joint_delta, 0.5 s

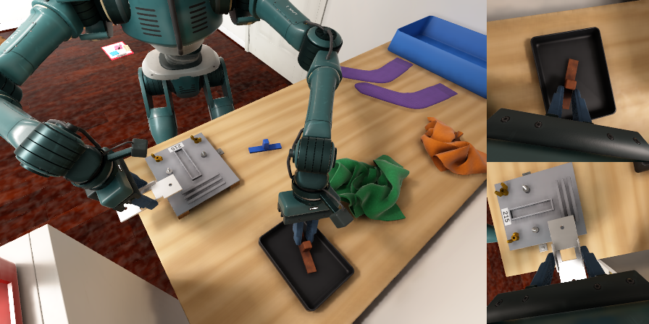R joints 76 35 -72 79 -85 90 -67, 525 -142 88, -10 32 -94, 94 33 1, 49. L joints 81 20 -88 50 -106 63 28, 691 173 31, 38 -4 -92, -10 -100 0, 17. Torso joints 288. Base. Camera 817 -14 539, -57 18 -80, 27 96 2

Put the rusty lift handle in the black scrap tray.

R500500500500500500500489 L498499499498499497500510 B500500500
